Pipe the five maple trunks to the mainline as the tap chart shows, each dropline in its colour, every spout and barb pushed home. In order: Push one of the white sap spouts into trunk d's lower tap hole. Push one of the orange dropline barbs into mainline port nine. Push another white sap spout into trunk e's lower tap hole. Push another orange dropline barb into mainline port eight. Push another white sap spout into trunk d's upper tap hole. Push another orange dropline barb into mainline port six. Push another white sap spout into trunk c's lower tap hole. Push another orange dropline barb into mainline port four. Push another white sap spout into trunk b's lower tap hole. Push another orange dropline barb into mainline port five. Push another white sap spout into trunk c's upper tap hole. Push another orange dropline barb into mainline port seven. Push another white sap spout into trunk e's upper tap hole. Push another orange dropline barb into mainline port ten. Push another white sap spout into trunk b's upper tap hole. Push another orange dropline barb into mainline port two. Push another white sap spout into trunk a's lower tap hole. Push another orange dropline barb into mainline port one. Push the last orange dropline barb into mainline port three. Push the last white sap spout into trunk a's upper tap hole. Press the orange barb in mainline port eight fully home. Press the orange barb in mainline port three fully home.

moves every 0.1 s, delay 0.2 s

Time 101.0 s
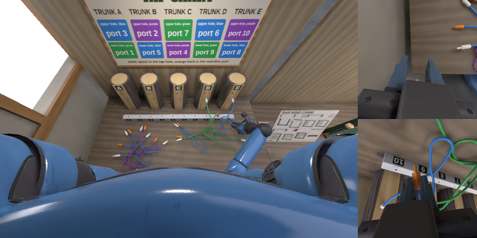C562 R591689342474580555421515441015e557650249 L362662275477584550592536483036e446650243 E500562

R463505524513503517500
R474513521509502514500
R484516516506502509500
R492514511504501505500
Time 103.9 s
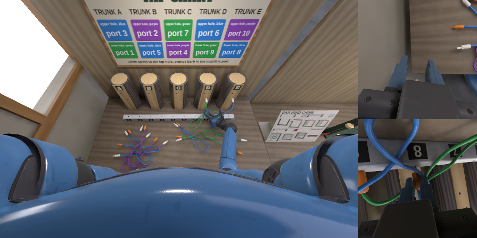C562 R554702368455550574415500448015e556650252 L362662275477584550592536483036e446650244 E500562

R499511501499500500500
R499512502
R499512502
R499512502
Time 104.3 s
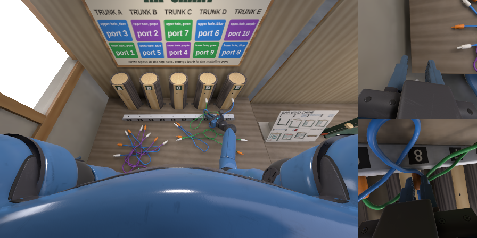C562 R554704369455549575415500448015e557650254 L362662275477584550592536483036e446651244 E500562

hold
hold
R499506500
R499502500
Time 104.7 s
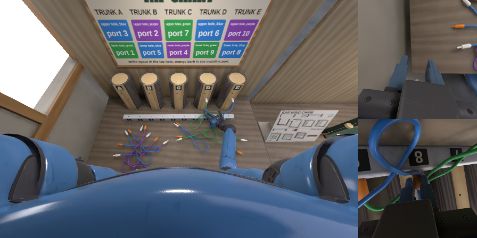C562 R554705369455548575415500448015e557650254 L362663275477584550592535483036e446651245 E500562

R500499499
R500497499
hold
hold
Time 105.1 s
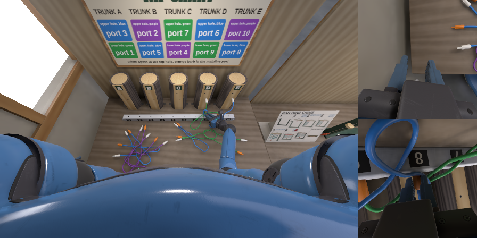C562 R554705368455550574414500448015e557650252 L362662275477584550592536483036e446650243 E500562

hold
R500497500500500500515
hold
hold
